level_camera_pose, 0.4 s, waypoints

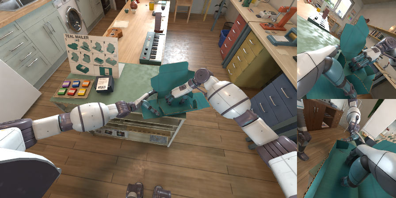R 186 680 447, -5 100 -1, -100 -5 -7, 55, tips 23 21 153, 30 95 155, 6 96 155. L 71 670 425, 93 32 -19, -20 0 -98, 119, tips 22 14 152, 38 -177 119, 7 -181 134. Base. Head 8 55. Camera 1505, 0 82 57, 100 0 0
R546670362495600499400495493055t500500500i500500500m500500500 L518668356593532481480500402119t500500500i500500500m500500500 B500500500 E500500

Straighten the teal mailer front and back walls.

R546673362492600499401492492056t489499499m500499500 L521668349594532493492500400118i500500501 E500499
